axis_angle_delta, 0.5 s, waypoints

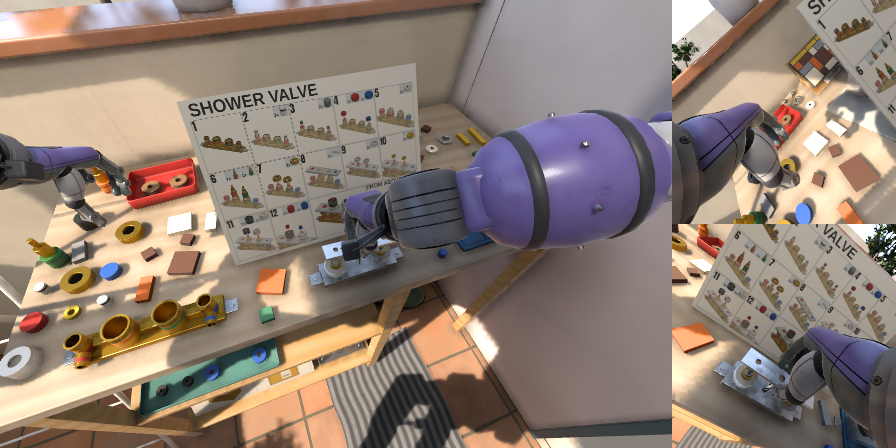R 453 -43 82, 0 0 -100, 94 34 0, 22, tips 16 29 124, 24 66 125, 5 65 126, -10 42 56. L 490 378 142, 0 0 -100, -100 -1 0, 52, tips 15 -13 124, 23 -80 125, 6 -80 126, -10 -40 66. Base. Head 0 52. Camera 173 0 488, 62 0 -78, 0 -100 0

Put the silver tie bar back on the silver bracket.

right position: -0.1 0.0 -0.6; rotation: 0.00 0.00 1.00 2.3; gripper: 0.7; thumb: 0.4 3.2 -1.5; index: -0.2 -1.6 -0.6; middle: 0.0 -1.8 -0.7; ring: 0.0 0.0 0.0
left position: 0.0 0.0 0.0; gripper: 5.2; thumb: 0.0 0.0 0.0; middle: 0.0 0.1 0.0; ring: 0.0 0.0 0.0
base: 0.0 0.0 0.0
